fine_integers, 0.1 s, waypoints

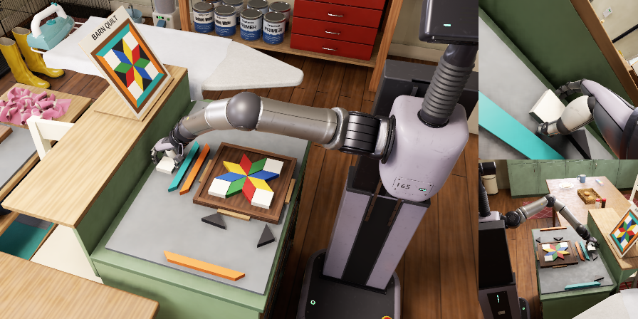R 41 -716 881, 0 0 -100, -8 -100 0, 63, tips 13 1 105, 20 77 105, 5 77 105, -8 34 55. Base. Camera 870 -234 1846, -67 -19 -71, -27 96 0
4123,-71584,88073,31368,-1274,4,6291,1268,141,10452,2000,7690,10516,522,7694,10515,-838,3359,5543,0,0,0

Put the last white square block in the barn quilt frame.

4125,-71585,88053,31432,-1086,15,6306,1270,162,10451,1997,7670,10512,523,7677,10517,-841,3358,5553,-68,-43,0
